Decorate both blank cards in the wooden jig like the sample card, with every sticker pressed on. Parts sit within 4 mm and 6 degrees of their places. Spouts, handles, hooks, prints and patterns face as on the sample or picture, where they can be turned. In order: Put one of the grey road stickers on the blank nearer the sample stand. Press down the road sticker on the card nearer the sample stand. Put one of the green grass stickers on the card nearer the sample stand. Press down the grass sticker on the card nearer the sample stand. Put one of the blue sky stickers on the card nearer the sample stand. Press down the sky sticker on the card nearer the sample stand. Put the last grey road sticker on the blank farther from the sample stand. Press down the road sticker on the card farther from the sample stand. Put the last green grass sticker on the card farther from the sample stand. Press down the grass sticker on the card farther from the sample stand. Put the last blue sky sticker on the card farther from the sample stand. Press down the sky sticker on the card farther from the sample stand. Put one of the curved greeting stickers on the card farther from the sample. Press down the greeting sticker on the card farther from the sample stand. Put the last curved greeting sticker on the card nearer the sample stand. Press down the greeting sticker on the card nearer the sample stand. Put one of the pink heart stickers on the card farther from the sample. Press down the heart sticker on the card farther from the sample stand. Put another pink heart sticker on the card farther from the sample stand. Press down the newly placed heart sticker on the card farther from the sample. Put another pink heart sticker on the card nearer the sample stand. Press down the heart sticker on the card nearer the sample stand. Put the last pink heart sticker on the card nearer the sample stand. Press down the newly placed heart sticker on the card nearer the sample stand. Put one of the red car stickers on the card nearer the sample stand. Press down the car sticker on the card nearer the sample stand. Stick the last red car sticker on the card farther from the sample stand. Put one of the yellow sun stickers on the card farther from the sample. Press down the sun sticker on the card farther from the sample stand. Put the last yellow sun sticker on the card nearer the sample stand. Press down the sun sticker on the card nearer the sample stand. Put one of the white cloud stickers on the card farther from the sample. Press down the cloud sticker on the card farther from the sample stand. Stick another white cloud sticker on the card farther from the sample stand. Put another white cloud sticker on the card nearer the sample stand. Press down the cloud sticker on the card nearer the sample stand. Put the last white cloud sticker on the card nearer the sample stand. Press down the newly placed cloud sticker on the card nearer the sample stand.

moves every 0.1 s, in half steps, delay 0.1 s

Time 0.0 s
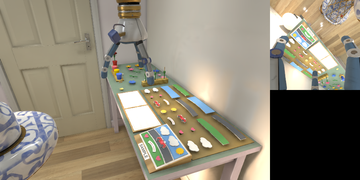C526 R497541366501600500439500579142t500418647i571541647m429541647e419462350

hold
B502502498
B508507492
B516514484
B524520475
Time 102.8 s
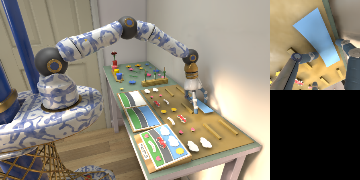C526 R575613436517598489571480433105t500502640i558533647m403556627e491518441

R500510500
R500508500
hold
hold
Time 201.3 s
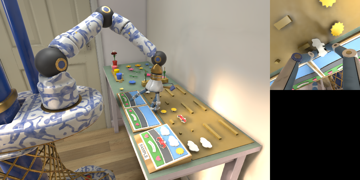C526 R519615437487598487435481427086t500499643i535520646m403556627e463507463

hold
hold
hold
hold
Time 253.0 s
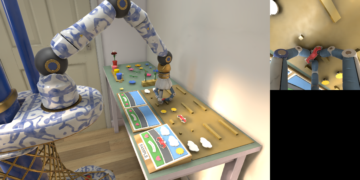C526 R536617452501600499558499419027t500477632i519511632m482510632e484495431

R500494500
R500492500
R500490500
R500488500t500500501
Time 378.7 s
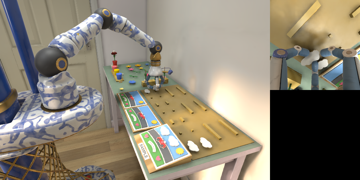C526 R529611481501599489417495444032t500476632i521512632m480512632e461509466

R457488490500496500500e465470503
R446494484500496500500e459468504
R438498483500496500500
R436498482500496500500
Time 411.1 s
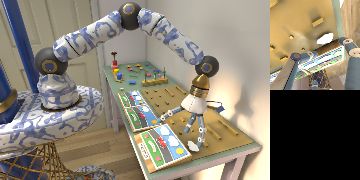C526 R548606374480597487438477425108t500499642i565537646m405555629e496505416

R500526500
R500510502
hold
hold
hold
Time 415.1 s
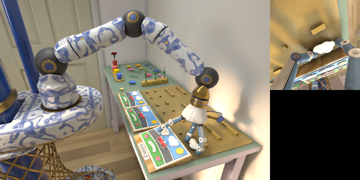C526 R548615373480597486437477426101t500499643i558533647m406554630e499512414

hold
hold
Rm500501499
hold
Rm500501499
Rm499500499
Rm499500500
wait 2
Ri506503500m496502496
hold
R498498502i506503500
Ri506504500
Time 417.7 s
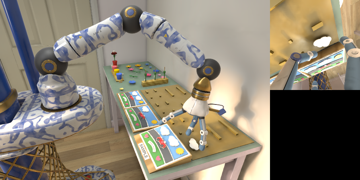C526 R549606375480597486437477426111t500499642i568540647m405555629e497508415

R508488501
hold
hold
R501498496t500486498i496497500m529483518
R501498492t500470491i491495500m534481518
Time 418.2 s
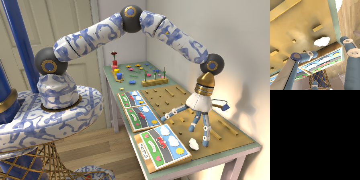C526 R551604375480597486437476426110t500498642i568540647m405555629e497508415

R503498490t500472490i491495499m531482514
R503498492t500482493i491495499m519489504
R503496492t500493498i491495499m513493501
R501496492t500497501i490494500m512493501
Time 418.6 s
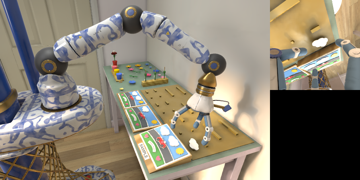C526 R552603373480597486437477426094t500469633i556533647m441534646e497508414

R501498490i489494500m511494500
R503498490t500498501i489493500m511494500
R503498490t500499502i489494500m510494500
R503498490t500499502i489494496m511494499
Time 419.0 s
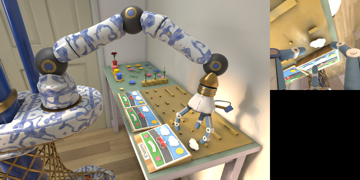C526 R552603371480597486437477426076t500466634i544525646m454527646e498509412

R501496490t500495506i490494492m510494495
R501496492t500495506i489494488m510494491
R501498496i496497494m511494487
R500500498i496498494m504498494
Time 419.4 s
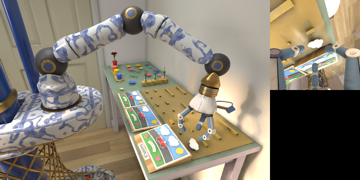C526 R553602370480597486437477426058t500461641i530518637m467519640e498509411

Ri497498497m504498495
Rt500504498i496498498m502498500
Rt500514494i488493495m513492495
Rt500504495i500500499m501499499
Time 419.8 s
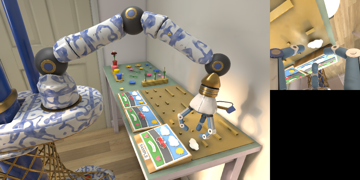C526 R553602369480597486437476426050t500463640i526515633m473516634e498509411

Rt500502493
R500500498498504500500t500498497
R499500496496512497500
R499502494497518495500t500501499
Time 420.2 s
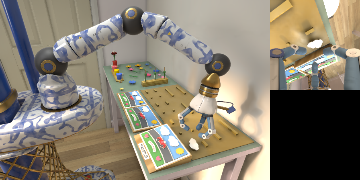C526 R553602369480597486435476428045t500468634i526515632m474515633e498509411

R499500494497520493500
R497502492495520493500
R497502492495520493500
R497504492495520495500
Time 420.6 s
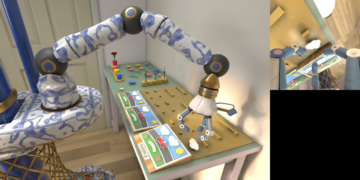C526 R552603368482597486425477438046t500469633i527516632m474515633e498509412

R499504492495520495500
R499506492495520495500
R499506492495520495500
R497508492495520495500
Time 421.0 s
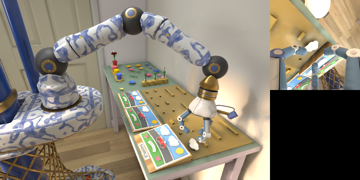C526 R552604366484597485416478451046t500469633i527516632m473515633e498509412

R497508492495520493500
R499508492495520493500
R499510492495520495500
R499512494495520495500
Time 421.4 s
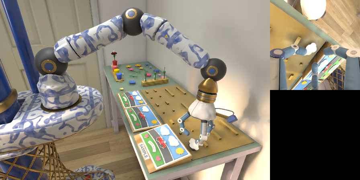C526 R552605364485598484408480465046t500469633i527516632m473515633e498510413

R497512493495520493500
R497514493497516495500
R497518495
R498520498
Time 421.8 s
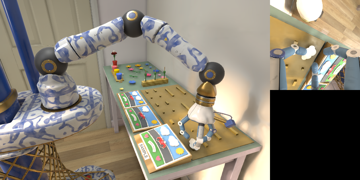C526 R551609363486597483404482477046t500469633i527516632m473515633e499512414

R498516500
R498510500
hold
R500502500
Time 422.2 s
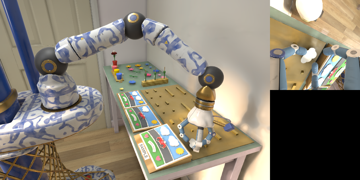C526 R551612362486597483404482477046t500469633i527516632m473515633e500514414

hold
hold
R500506500500500498500
R498512500
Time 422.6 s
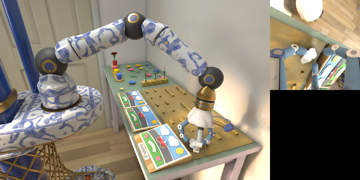C526 R551612362486598483404482477046t500469633i527516632m473515633e500514414

R498514500
R500510500
hold
hold
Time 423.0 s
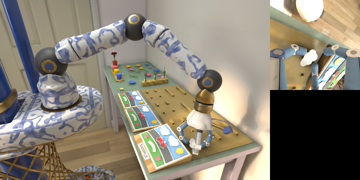C526 R551614363487598483404483477046t500469633i527516632m473515633e500515414

hold
Rt500504500i496498500m505497500
hold
Rt500503500i496498500
Ri499499500m501499499
Rt500504499i497498499m504498498
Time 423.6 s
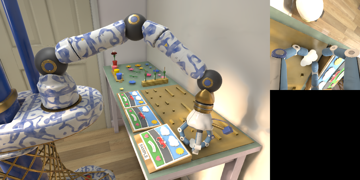C526 R551614363487598483404483477038t500472633i523514632m478513633e500515414

Rm503499498
Rt500503499i498499499m502499499
Rm502499499
Rt500501500i499499500
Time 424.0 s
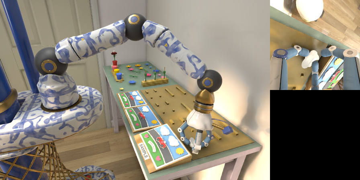C526 R551614363487598483404483477032t500476632i521512632m480512631e500515414

hold
Rt500502500
Ri499499500m502498500
hold
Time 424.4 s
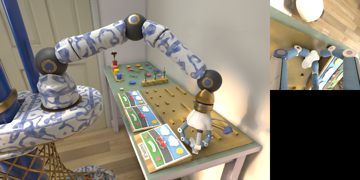C526 R551614363487598483404483477030t500476632i520512631m481512631e500515414

R500498502m501499500
R500494502i501501500
R500486500t500499500
R502480500m499500500
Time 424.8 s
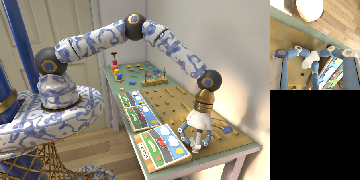C526 R551614363487598483404483477028t500477632i520511631m482511632e500515414

R502478500
R502478500
R500486500i501500501
R500494500
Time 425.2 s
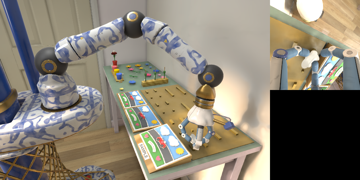C526 R551610363487598483404483477031t500476632i521512631m481511632e499512414

hold
hold
R497486504500498500500e497496510
R495472509500494500500
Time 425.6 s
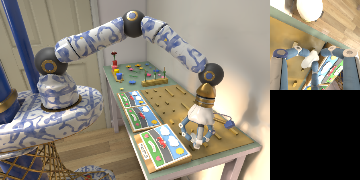C526 R551609363487598483404483477031t500476632i521512632m480511632e499512414

R480468527500490500500
R465476547500490500500
R454486562498490500500
R452494568498490500500
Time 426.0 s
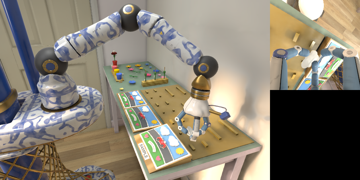C526 R547604368488598482406484472031t500476632i521512632m480511632e495506420

R449498569500488500500
R449500569500488500500
R449500569500490500500
R449500569500490500500
